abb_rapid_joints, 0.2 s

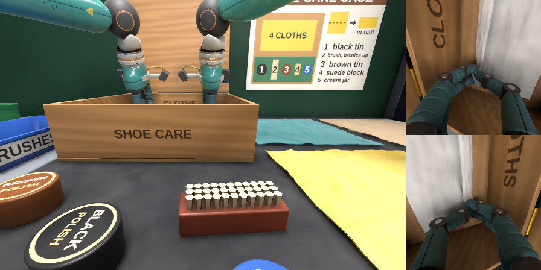R joints 131 39 -99 76 87 -65 68, 667 -20 32, 38 1 -93, 93 1 38, 0, tips 0 -4 141, 12 -5 144, -12 5 144. L joints 113 60 -77 88 -106 73 -122, 671 170 33, 38 1 -92, -92 -1 -38, 0, tips 0 10 143, 12 0 145, -12 -2 142. Torso joints 323. Base. Head 0 17. Camera 181 0 120, 96 0 -29, 0 -100 0
T_ROB_R: MoveAbsJ [130.8,38.8,-99.0,76.2,86.7,-64.6,68.2], vmax, fine, tool0;
T_ROB_R: g_MoveTo 0.0;
T_ROB_R: Set_thumb [0.0,-4.3,141.3];
T_ROB_R: Set_index [11.5,-5.1,143.7];
T_ROB_R: Set_middle [-11.5,5.0,144.3];
T_ROB_L: MoveAbsJ [113.2,59.8,-77.1,88.2,-105.7,73.3,-122.0], vmax, fine, tool0;
T_ROB_L: g_MoveTo 0.0;
T_ROB_L: Set_thumb [0.0,10.0,142.5];
T_ROB_L: Set_index [11.5,-0.1,145.5];
T_ROB_L: Set_middle [-11.5,-2.0,142.3];
Set_torso [323.5];
Set_base [0.0,0.0,0.0];
Set_head [0.0,17.1];

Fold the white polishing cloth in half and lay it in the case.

T_ROB_R: MoveAbsJ [130.8,38.7,-99.0,76.1,86.7,-64.6,68.2], vmax, fine, tool0;
T_ROB_R: Set_thumb [0.0,15.9,128.2];
T_ROB_R: Set_index [11.5,-22.5,131.8];
T_ROB_R: Set_middle [-11.5,-13.1,134.2];
T_ROB_L: Set_thumb [0.0,-13.1,129.1];
T_ROB_L: Set_index [11.5,23.6,131.3];
T_ROB_L: Set_middle [-11.5,10.5,135.1];
Set_base [0.0,-0.2,0.0];
Set_head [0.1,17.0];
